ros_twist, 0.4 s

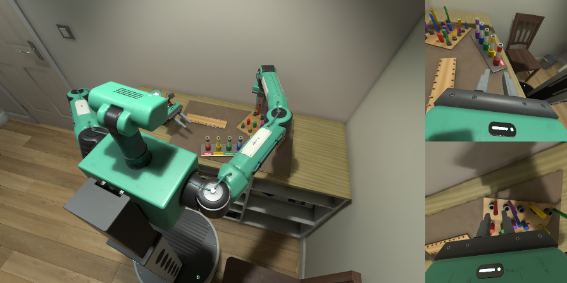R 800 -198 126, 0 0 -100, 3 -100 0, 26. L 466 104 136, -13 -89 -44, -99 15 0, 30. Base. Camera -183 -379 1044, 53 27 -80, 44 -90 -1

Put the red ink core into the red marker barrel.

right_twist: {linear: {x: 0.002, y: 0.000, z: -0.037}, angular: {x: 0.00, y: 0.00, z: 0.00}}
right_gripper: {position: 0.026}
left_twist: {linear: {x: 0.000, y: 0.000, z: 0.000}, angular: {x: 0.00, y: 0.00, z: 0.00}}
left_gripper: {position: 0.030}
cmd_vel: {linear: {x: 0.000, y: 0.000}, angular: {z: 0.000}}
